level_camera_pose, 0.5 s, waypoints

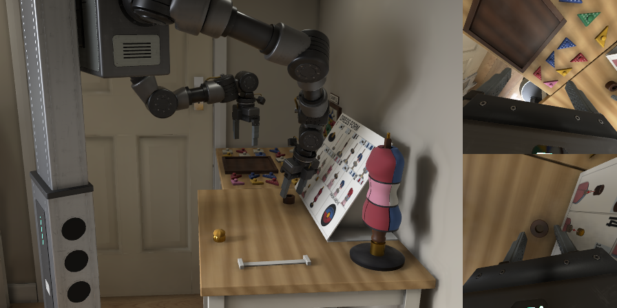R 194 516 1444, -20 94 28, 83 1 56, 55. L 54 414 1724, 0 100 0, 53 0 -85, 110. Base. Camera 556, 0 26 96, 100 -1 0
R548629611480594528583501556055 L514604681500600500553500415110 B500500500

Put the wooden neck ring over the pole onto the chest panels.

R547634613481594528583500556055
